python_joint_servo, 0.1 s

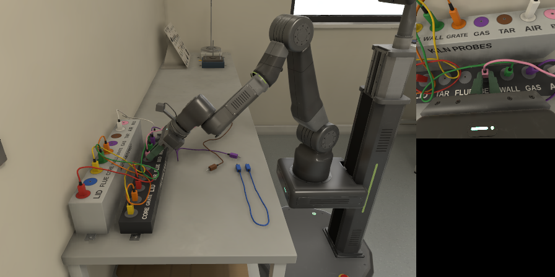R joints -27 33 92 -57 22 75, 671 192 57, 71 0 -71, 0 -100 0, 13. Torso joints 253. Base. Camera 494 1053 567, -1 -89 -46, -100 1 0
arm.servo_j([-0.472, 0.577, 1.611, -0.992, 0.391, 1.304])
arm.gripper.move(0.013)
torso.move(0.253)
base.move(0.000, 0.000, 0.000)

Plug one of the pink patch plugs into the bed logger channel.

arm.servo_j([-0.471, 0.574, 1.616, -1.015, 0.388, 1.325])
arm.gripper.move(0.028)
